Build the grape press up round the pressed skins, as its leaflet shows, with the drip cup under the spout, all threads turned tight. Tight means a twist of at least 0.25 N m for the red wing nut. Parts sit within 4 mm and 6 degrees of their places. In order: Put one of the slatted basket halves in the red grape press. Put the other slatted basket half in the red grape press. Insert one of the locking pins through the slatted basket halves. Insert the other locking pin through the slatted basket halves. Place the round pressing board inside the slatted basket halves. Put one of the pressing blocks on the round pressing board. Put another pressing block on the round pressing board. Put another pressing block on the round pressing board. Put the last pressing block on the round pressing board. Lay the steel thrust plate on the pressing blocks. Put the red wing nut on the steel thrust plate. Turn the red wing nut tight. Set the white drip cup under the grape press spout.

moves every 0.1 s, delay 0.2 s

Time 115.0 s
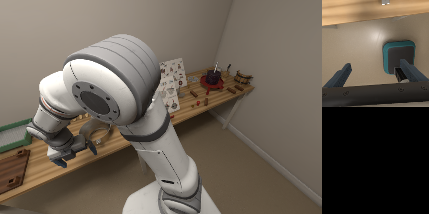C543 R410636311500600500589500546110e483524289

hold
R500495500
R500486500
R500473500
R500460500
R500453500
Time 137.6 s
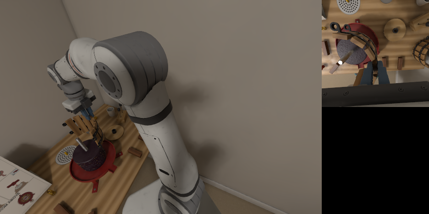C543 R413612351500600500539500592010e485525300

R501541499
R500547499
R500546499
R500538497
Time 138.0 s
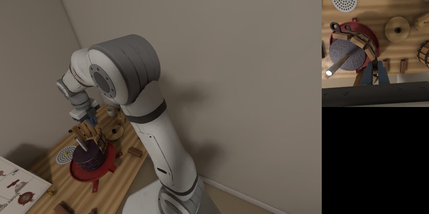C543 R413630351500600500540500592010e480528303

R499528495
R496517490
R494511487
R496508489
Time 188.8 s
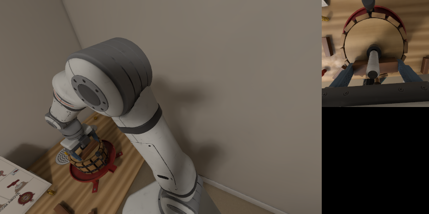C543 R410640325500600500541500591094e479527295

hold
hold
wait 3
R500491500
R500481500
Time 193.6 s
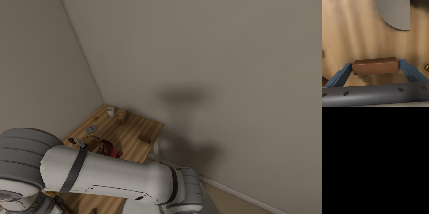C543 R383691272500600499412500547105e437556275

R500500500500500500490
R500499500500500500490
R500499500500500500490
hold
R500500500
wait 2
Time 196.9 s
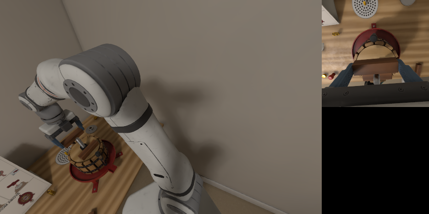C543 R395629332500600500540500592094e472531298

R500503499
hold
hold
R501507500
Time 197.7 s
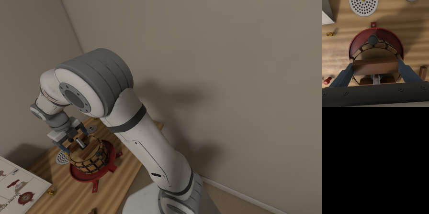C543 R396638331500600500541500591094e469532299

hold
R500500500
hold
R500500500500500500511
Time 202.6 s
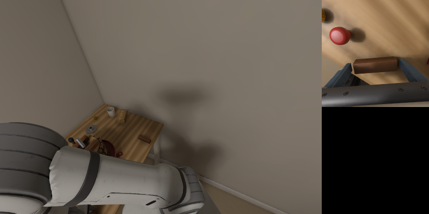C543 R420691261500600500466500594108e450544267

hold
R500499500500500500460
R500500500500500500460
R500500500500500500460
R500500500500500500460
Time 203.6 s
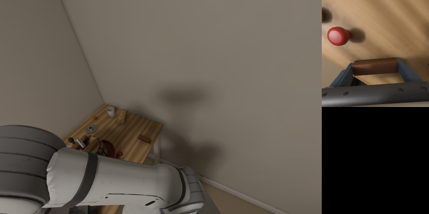C543 R420691261500600500466500594094e450544267

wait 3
R500491500
R500481500
R500466501
R500455502500499499500
R498445507500497499500
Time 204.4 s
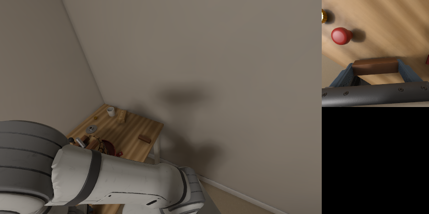C543 R420687261499600500466500594094e453541267

R496441512500496500500
R493442520500493500500
R490446528500489500500
R487451536500486500500
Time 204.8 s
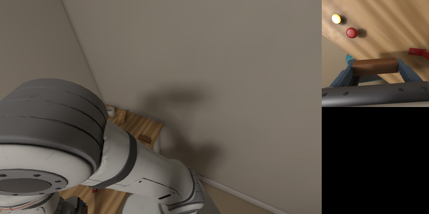C543 R419661265500600500462500592094e476527274

R485456542501484500500
R483463547501482500500
R482469551501480500500
R481473554501479500500
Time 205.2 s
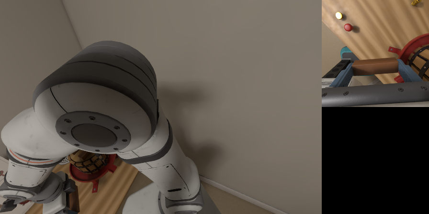C543 R413640282499600500442500582094e486523281

R481476555501479500500
R481480553500479500500
R482484549500481500500
R486491540501485500500
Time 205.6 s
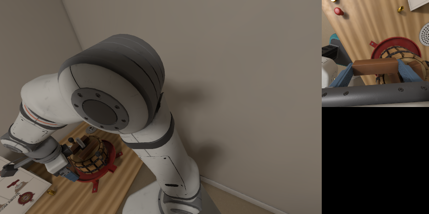C543 R405629305500600499420500560094e483524288

R490497529501489500500
R495504515501493500500
R498507506
R499506501
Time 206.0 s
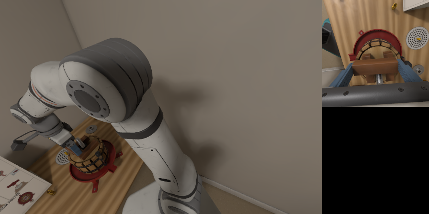C543 R400625319500600499410500543094e479526292

hold
hold
hold
R502507499
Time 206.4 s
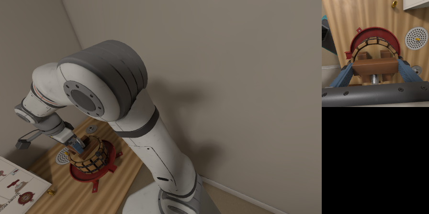C543 R399627321500600500409500541094e478527293

R502514498
R501515498
R501512499
R501507499
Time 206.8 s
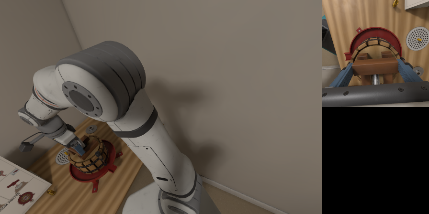C543 R400632321500600500409500541094e476528293

hold
R500500500499500500500
hold
hold
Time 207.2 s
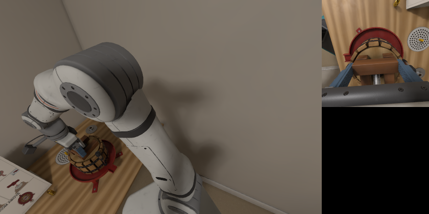C543 R400634320500600500409500541094e476528294

hold
R500500500500500500511
hold
hold
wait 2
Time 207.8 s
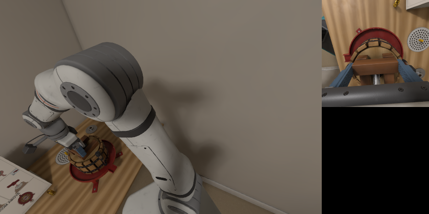C543 R400634320499600499409500541099e476528294

hold
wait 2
R500491500
R500481500
R502470501
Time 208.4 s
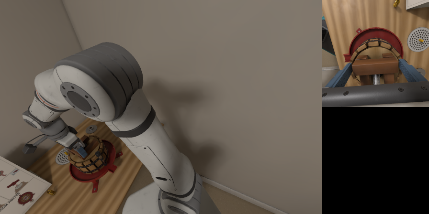C543 R400633320500600499409500541105e476528293

R505464503
R509468507
R514478510
R519490515
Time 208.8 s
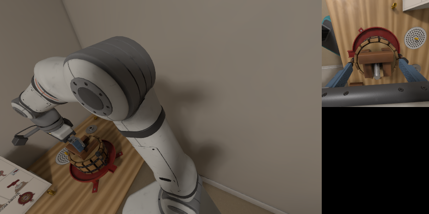C543 R401620321499600499409500541105e481526292

R525501519
R533515525
R539525530
R541533531501501499500
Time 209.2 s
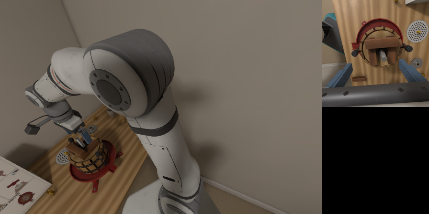C543 R413619330499600499409500541105e489523293

R541538530501501499503
R540540530
R540540530
R540540530
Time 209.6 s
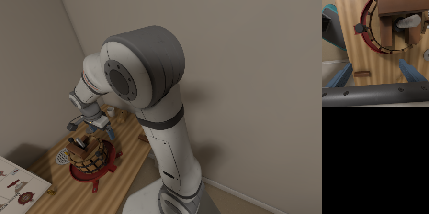C543 R428633342500600499409500542105e491523296

R540539529
R540540529
R539540530501501500500
R538541530
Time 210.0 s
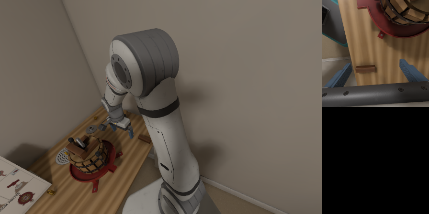C543 R448653357500600499409500542108e490526309

R537542528
R532539524
R525534519
R514526512
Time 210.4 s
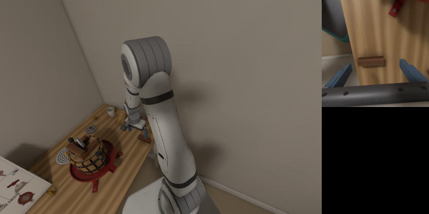C543 R464670369500600500410500543108e489533325

R506518505
R502509501
hold
hold
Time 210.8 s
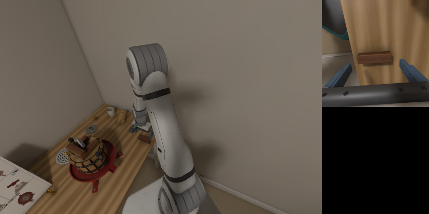C543 R468679372500600500410500543108e488538332

hold
R500506500
R500514500
R500520500499501500500
R500522499
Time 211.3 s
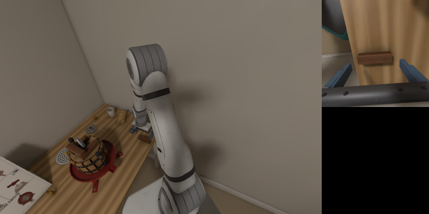C543 R468681372500600500410500543108e487540335

R501520498500501500500
R501516499
R501508500
R500502500
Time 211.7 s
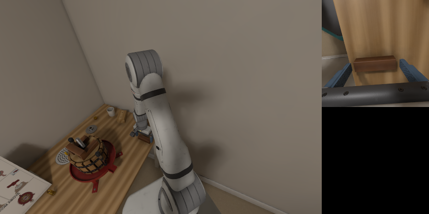C543 R468689372500600500410500544108e484544339

hold
hold
R500500500500500500460
R501500500500500500460
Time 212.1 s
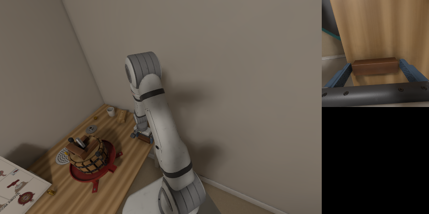C543 R468691372500600500410500544108e484546341

R500500500500500500460
R500500500500500500460
R500500499500500500490
R500500499500500500490
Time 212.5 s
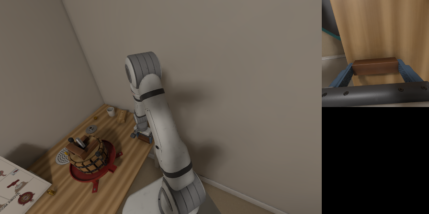C543 R468691372500600500410500544095e484546341

R500500500500500500490
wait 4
R500491500
R500480500
R498465498
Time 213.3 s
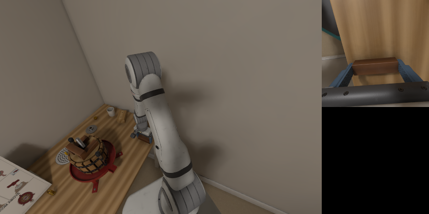C543 R468690371500600500410500544094e484545340

R494454496
R486447492
R478446488
R470449483
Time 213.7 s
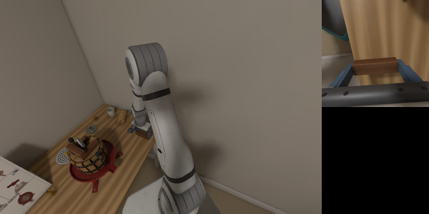C543 R465671370500600500410500544094e489534326

R463453479500499500500
R458458476
R455462474
R453466473499499500500
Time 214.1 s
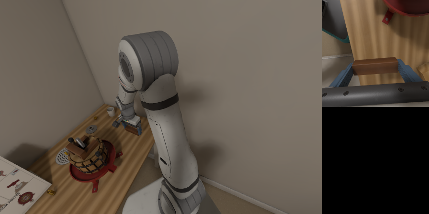C543 R450650361500600501410500543094e491526309

R451468472
R450470472
R451471472
R452473473500499501500
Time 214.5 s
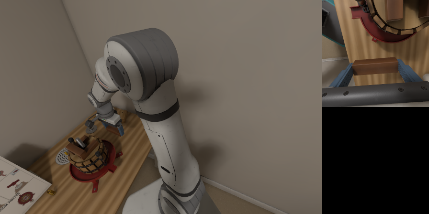C543 R429636349501600500409501542094e489525300

R454477474
R463485479
R474494485
R486502492
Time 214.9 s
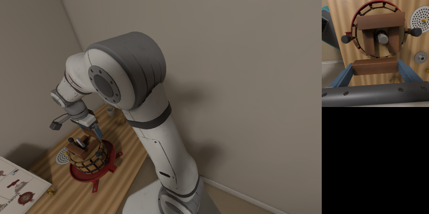C543 R412626338500600501409500541094e485525297

R494506497
R498505500
hold
hold
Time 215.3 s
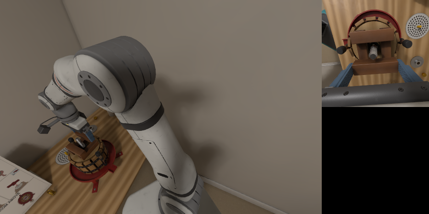C543 R406627335500600500409500541094e480527297

hold
R501507499500499500500
R501514499
R500515499
R501512500
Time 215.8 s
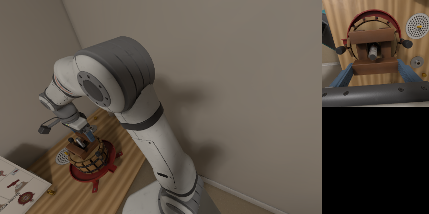C543 R406630335500600500409500541094e479527298

R501507500
hold
hold
R500500500500500500511
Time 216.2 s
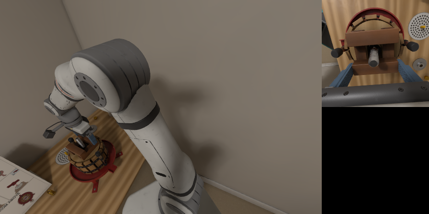C543 R407634335500600500409500541094e478528298

hold
hold
hold
hold
hold
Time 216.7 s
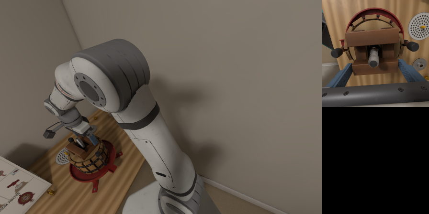C543 R407634335500600500409500541105e478528298

R500491500
R499481501
R498474504499503500500
R495473509498508500492
R490478518498516501500
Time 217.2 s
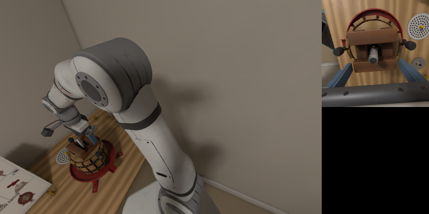C543 R406629335500600500409500541105e480527298

R485486526497523502483
R480495535496530503500
R476502542496536504488
R474509546497539505500
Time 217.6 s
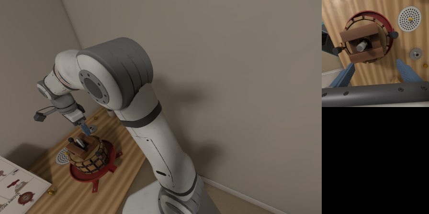C543 R402620342498600497420500560090e478528301

R473514547498539506489
R472520547499539506500
R471526548500539506492
R471534546500536506500
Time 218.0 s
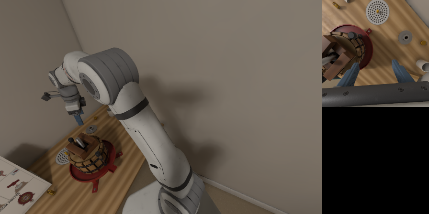C543 R390625364487599496471501596068e467539315

R472542542501532506495
R474549535502526505500
R477554528502520503500
R479558521501513502500
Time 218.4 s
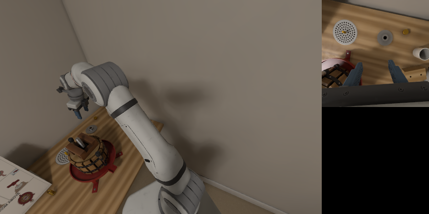C543 R378640383479598504523501597056e456553327

R481560516501508502500
R484558510
R488552506501501501500
R491540503
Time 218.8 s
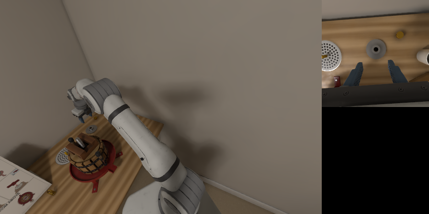C543 R369665392478597509540501592056e446571334

R494526502
R497512500
hold
hold
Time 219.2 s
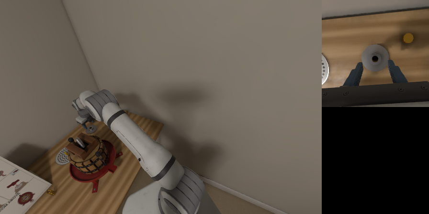C543 R366681394478597509541500591056e443580337

hold
R499505501500500500496
R498510501500500500493
R496516502
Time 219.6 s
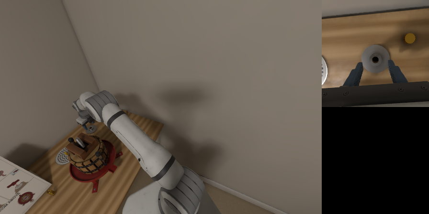C543 R365682394478597510540500591056e442581337

R495518502500500500493
R496517501
R497513501
R499507500
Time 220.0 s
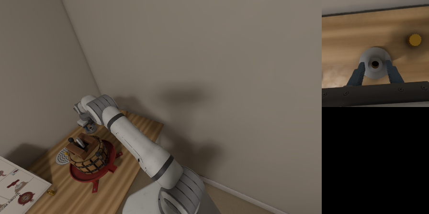C543 R364689395478597509541500591047e440587338

hold
hold
hold
R500500500500500500460
R500500500500500500460
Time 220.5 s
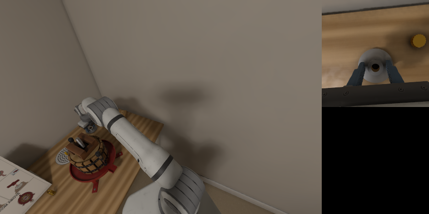C543 R363691395478597510541500591047e440589338

R500500500500500500460
R500499500500500500463
hold
hold
